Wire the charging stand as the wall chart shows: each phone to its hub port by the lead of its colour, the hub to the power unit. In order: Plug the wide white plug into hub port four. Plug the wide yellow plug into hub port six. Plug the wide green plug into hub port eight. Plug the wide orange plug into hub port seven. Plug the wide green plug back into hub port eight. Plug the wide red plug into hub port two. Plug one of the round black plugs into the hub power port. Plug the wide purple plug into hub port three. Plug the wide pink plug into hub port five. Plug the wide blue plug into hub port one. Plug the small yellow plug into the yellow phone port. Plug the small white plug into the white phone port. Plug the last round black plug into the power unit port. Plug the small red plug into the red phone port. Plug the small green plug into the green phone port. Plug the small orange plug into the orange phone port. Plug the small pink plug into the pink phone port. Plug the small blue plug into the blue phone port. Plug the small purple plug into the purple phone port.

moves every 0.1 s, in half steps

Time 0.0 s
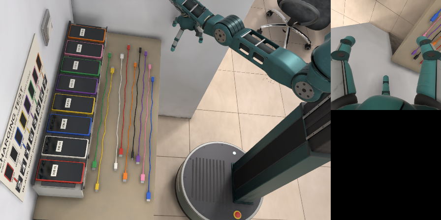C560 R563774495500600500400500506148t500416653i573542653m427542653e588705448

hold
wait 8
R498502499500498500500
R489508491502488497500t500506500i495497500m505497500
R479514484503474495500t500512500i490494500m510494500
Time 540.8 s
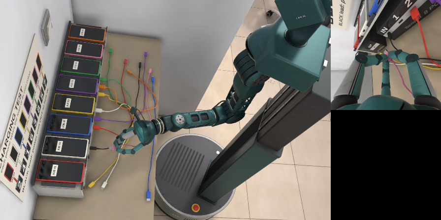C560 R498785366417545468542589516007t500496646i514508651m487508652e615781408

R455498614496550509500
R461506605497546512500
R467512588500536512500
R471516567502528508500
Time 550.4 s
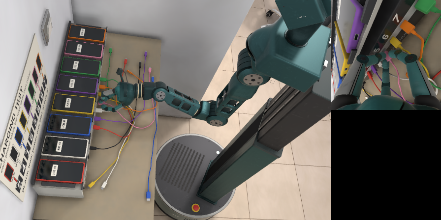C560 R481792412425565495565576503012t500490652i515508654m486508654e599782404

Ri494496498m506496498
Ri493496497m507496497
R500500500i492495496m507496497
Rm508495496
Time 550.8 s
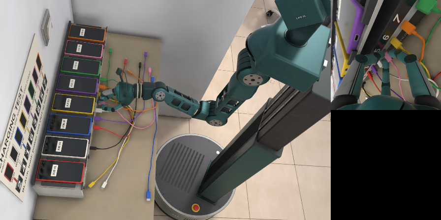C560 R481792412425565495565576503013t500488652i515508654m486508654e599782404

Ri491495495
Ri491495495m509495496
Ri490494495
Ri491495495
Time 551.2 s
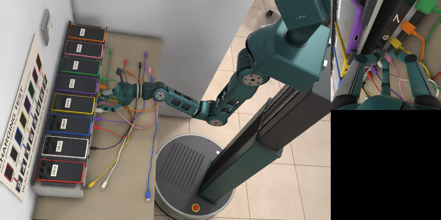C560 R480792412425565495565576503013t500488652i514508654m486508654e599782404

Rt500504500i495497498m505497498
Ri496498498m503498498
Rt500504500i497498498
Rt500504500m503498498
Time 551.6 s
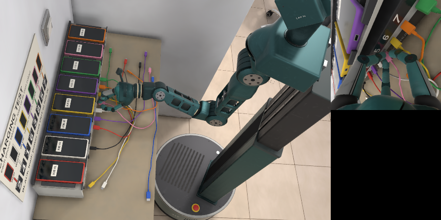C560 R480792412424565495565576503011t500492652i515509654m486508654e599782404

Rt500504500
Rt500505500i497498499
Rt500505500m503499499
Rt500502499i494497498m506497498
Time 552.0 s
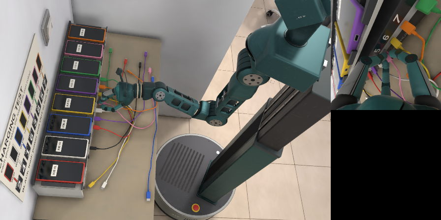C560 R480792412424565495565576503009t500496653i515509654m486508654e599782404

Rt500506497i488493495m511494495
Rt500509494i483490491m516491491
Rt500510494m517490491
Rm516491491
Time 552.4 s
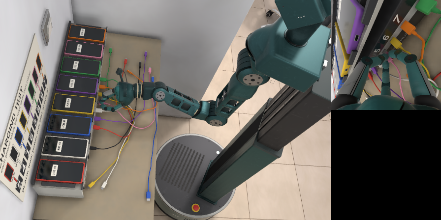C560 R480792412424565495565576503005t500499651i514508654m487508653e599782404

Rt500507496
hold
R497500501
hold
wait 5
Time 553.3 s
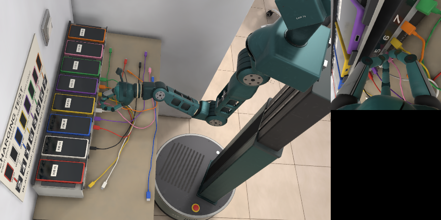C560 R480792412424565495565576503005t500500650i514508654m487508653e599782404

R497498501
hold
R496498502
R496498502
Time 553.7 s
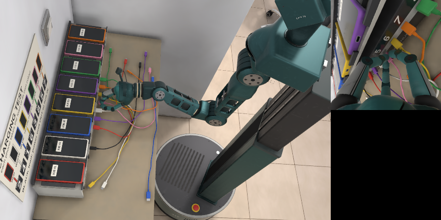C560 R480792413425565495565576503005t500500650i514508654m487508653e598782404

R494498501
R494496501
hold
R494498501
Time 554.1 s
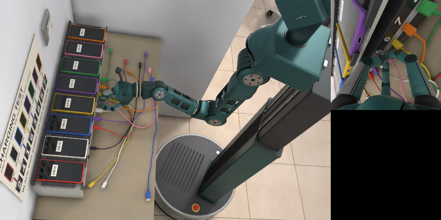C560 R480791413425566495566575503005t500500650i514508654m487508653e598782404

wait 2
R494500501
R493500500
R493500500
R491502499
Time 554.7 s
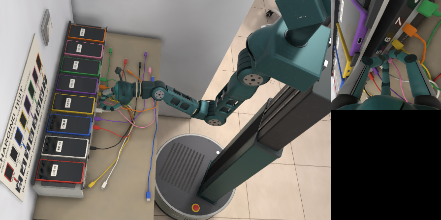C560 R480791413425566495566575503005t500501650i514508654m487508653e598782404

R490502501
R488500500
hold
R490502501
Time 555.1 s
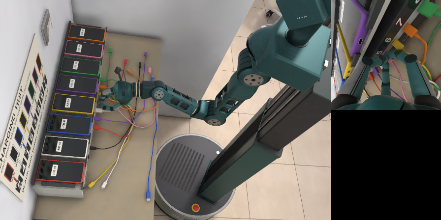C560 R479791413425566495566575503005t500501650i514508654m487508653e597782404

Rt500504498i483491491m516492492
hold
hold
R490504501i483491491m516492491
R488504500i483492491m517492491
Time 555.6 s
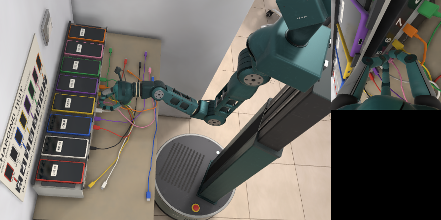C560 R479791413425566495566575503005t500501650i514508654m487508653e597782404

R488506500i483492491m517492491
R486506500i483492491m517492491
R483506501i483492491m517492491
R481506500i483492491m517492491
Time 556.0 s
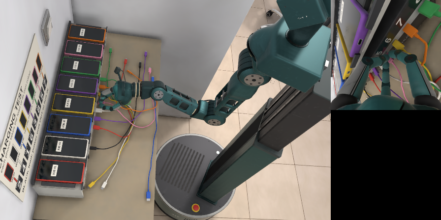C560 R479791413425566495566575503005t500501650i514508654m487508653e596782404

Ri483492491m517492491
Rt500503498i483492491m517492491
Rt500504497
hold
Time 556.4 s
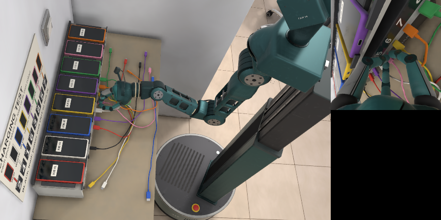C560 R478792413425566495566575503005t500502649i514508654m487508653e596782405

hold
hold
hold
R484504499
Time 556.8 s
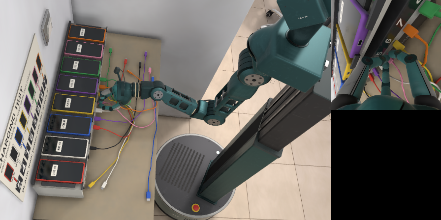C560 R478792413425566495566575503006t500502649i514508653m487508653e596782405

R483504501
R483504501
R481504500
R481504500
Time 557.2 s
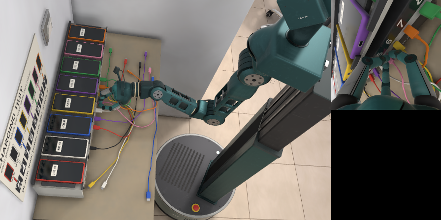C560 R478791413425566495566575503006t500503648i514508653m487508653e595782405

R481504500t500502499
hold
hold
hold
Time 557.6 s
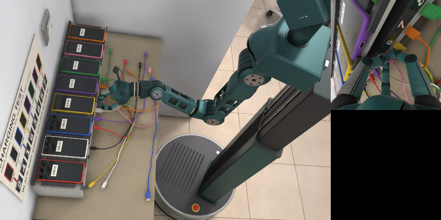C560 R477791413425566495566575503007t500504648i514508653m487508653e595782405

R488506497500500507500t500500501i491495496m509495496
R492504497500500514500t500499500i499500500m501500500
R497506498498500518500i501500500m499500500
R500506500499502521500t500498500i501501500m499501500
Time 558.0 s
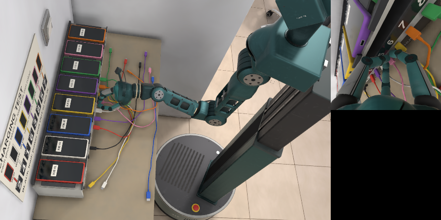C560 R477791413419558495558582503008t500503648i515509654m485508654e598782404

R501504498500502519500t500497500i502501499m498501499
R503504499500502514500t500497500m498501499
R503504499500502512500t500488502i504502499m496502499
R503502499499504509500t500486503
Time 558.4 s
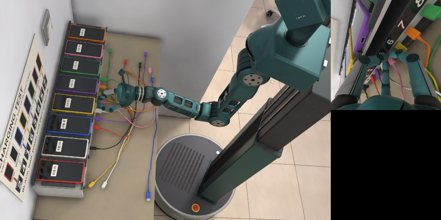C560 R478791413413549496549587502011t500495649i516509652m484509652e601782404

R504502498498502506500t500487504
R504500498501502503500i504502500m497502500
R503496499t500494502
R506494499t500495502
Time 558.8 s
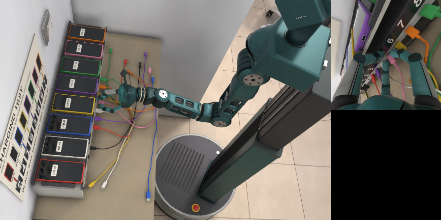C560 R479790413412547498547588502021t500486651i519511652m482511652e603782403

R510494499499500497500t500495502m499501501
R516498501500500493500i500500501m502499501
R522502500500500493500t500500501i497499500m504498500
R523506501500502493500t500501500i496498500m505497500
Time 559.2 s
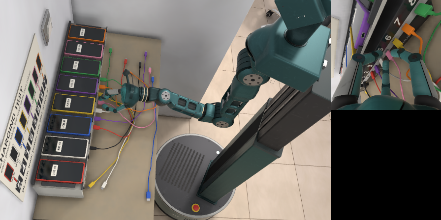C560 R483790413414551498551586501022t500483653i519511652m483510653e606782403

R517508499500502493500i495497500
R510508499t500501499
R504510500499500497500
hold
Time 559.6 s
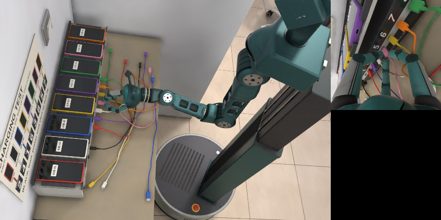C560 R485792413416554498554584501016t500484652i515508653m486508653e608782402

hold
hold
R502508501t500505500i496497500m504497500
R506512502
R505510503t500502500i498499500m502499500
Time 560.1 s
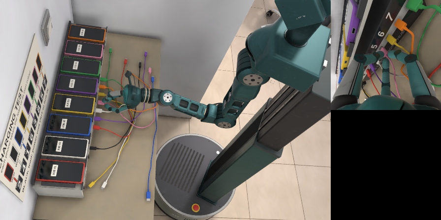C560 R485793413416554498554584501010t500487652i512507653m488507653e608782402

Rt500503498i495497497m506497497
R496500500t500501500i498499500m501499500
R494500498t500503499i496497498m505497498
R493498500t500504498i494497497m506496496
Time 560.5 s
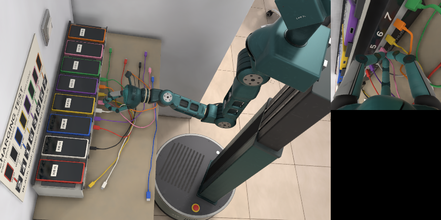C560 R485794413416554498554584501005t500490652i510506652m491505652e608782402

R490496501t500505498i492496496m508495496
R486494500t500498502i501500501m499501501
R481496500t500497502
R476498501t500499500i498499499m503498499
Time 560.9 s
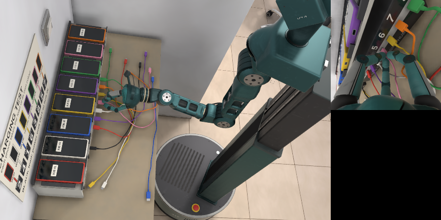C560 R484793413416554498554584501006t500490652i510506652m490506653e606782403

R476500501t500499500i499500500m501499499
R478498500m501499500
hold
Rm502499500
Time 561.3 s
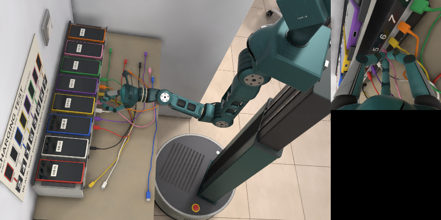C560 R482793413416554498554584501007t500489652i510506652m489506652e605782403

hold
Rt500496501i503502501m499501500
R492500502i504502501m498501500
R497500501t500496500
R503500499i503502501m498501500
R507500500i501501500
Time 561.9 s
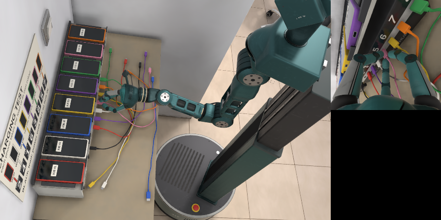C560 R482793413416554498554584501013t500485652i513508653m488507652e605782403

R509498501
Ri499500499
R506494499
R506490499
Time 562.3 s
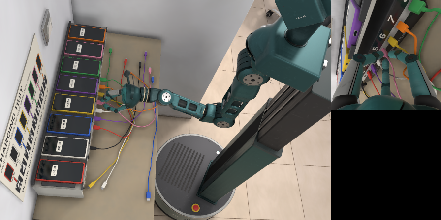C560 R484792413416554499554584501014t500485652i513508652m486508652e607782403

R510480499
R514474500
R512478500
R504488500
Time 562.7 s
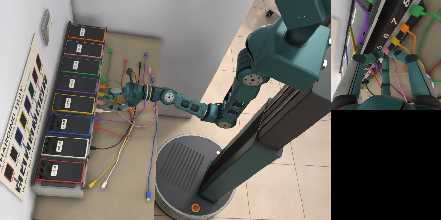C560 R486788413416554499554584501014t500485652i513508652m486508652e608782402

R500496500
hold
hold
hold
hold
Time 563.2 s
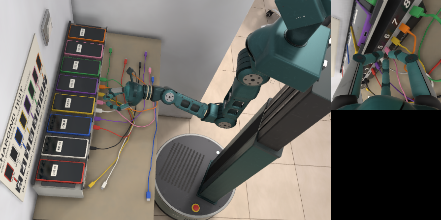C560 R486787413416554498554584501014t500485652i513508652m486508652e608782402

hold
R521494497t500504500i497498500m504498500
R539490487499494497500t500506497i492495496m508495496
R544492457500478493500t500501500i499499500m501499500
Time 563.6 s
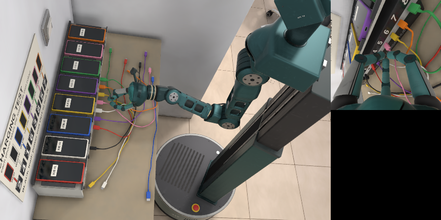C560 R491786411416555495555584503004t500489651i509505651m491505651e612782401

R539494425499462490500t500502499i497498498m504498498
R537498405499450490500t500510496i488493493m512493493
R538500396500444493500t500499501i501500501m500500501
R543502397499440494500t500506497i492496496m508495496
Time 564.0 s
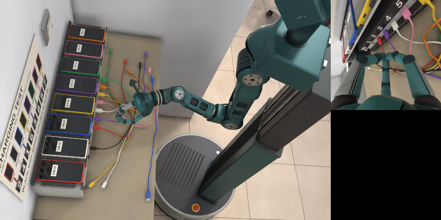C560 R500786390427560467555580523001t500490651i507504650m493504650e615781401

R545504401499438497500t500497502i503502503m497502503
R545506405498438499500t500501500i499499500m501499500
R543510407497438501500t500498502i503502502m497502502
R543512411497440501500
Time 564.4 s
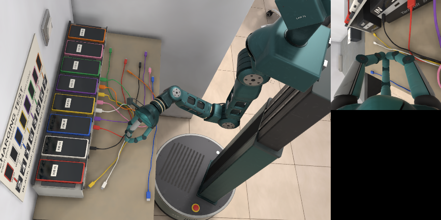C560 R510787369448560439540580544003t500490652i508505652m492505652e612782402

R544514414496440502500
R547516416496438502500
R548518419495438504500
R546522420495440504500
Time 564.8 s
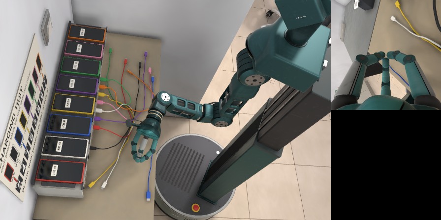C560 R521791351477557421516582555006t500489653i510506652m490506652e604782403

R547526423493442503500
R544528431494448501500
R537530443496458500500
R522532455498476499500
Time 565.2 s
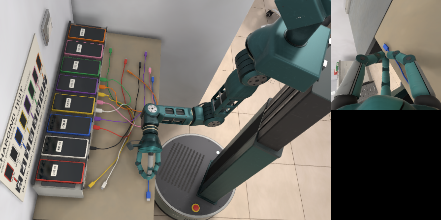C560 R531797337505554416497584554006t500489653i510506652m490506652e594782403

R510530466
R503520481500498500500
hold
hold
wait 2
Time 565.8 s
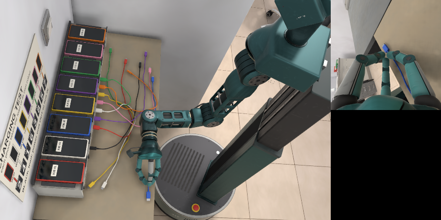C560 R531800334506554416496584554006t500489653i510506652m490506652e592782402

R501500491500502500500t500497500i502501500m498501500
R503498481498504499500t500491500i507504500m493504500
R503498473498504499500t500491500i508505500m492505500
R503498473500504500500
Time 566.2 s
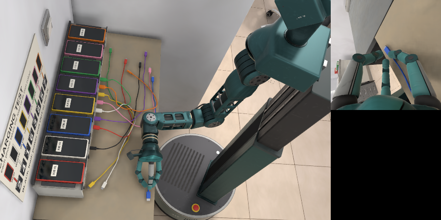C560 R532800330505554416497584554018t500482653i515508652m486508652e593782401

R502498475t500497500
R501500477
R500504481
R500510488
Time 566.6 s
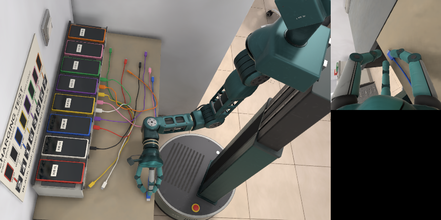C560 R532800325504554416498584554025t500479653i518510652m482510653e593782401

R500512493
R499512497
R500512500
R500512500
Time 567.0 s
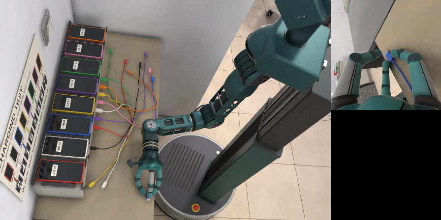C560 R532803324504554416498584554025t500479653i518510652m482510653e593782401

R500512500
R500512500
R500512500500500500500
hold
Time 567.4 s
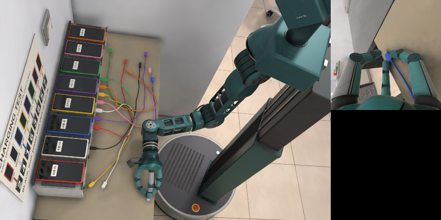C560 R532804324504553415497585553023t500479653i517510651m484509652e592782401

R501512498i502501502m498501501
Rm497502502
Ri503502502
R501512498t500505500i498499501m502499501
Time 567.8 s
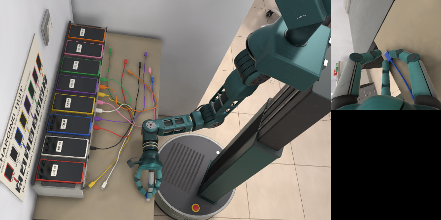C560 R532804324503553415497585553022t500479653i516509652m484509652e592782401

Ri497498501m503498501
R501514498t500505500
R501514498t500503500i500500501m499500500
R501516498t500503498i495497497m504498497
